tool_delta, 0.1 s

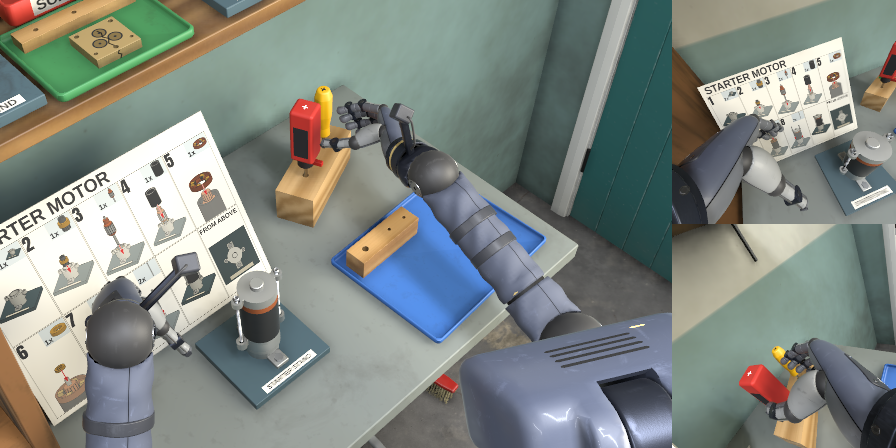R 11 945 1037, -88 36 32, 35 1 94, 62, tips 15 8 125, 21 85 125, 4 85 125, -12 86 122, -28 88 109. L -228 937 650, 28 92 27, 69 0 -73, 96, tips 15 12 123, 21 -106 124, 4 -106 125, -13 -107 122, -28 -104 102. Base. Camera 1145, 1 75 66, 100 -1 0

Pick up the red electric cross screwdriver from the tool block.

R497500507500500500501t500500500i500501500m500500500r500500500l500501500 L500500500
